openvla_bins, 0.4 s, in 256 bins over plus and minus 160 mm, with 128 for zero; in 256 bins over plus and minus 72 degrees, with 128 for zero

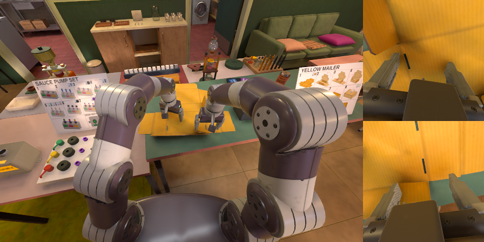R 123 27 651, -2 54 84, 100 -1 3, 94. L -47 -26 738, 7 53 85, 93 27 -25, 89. Base. Head 0 49. Camera 559, -1 -65 -76

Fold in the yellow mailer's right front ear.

125 90 154 130 129 127 255 128 128 128 128 128 128 243 128 128 128 128 128
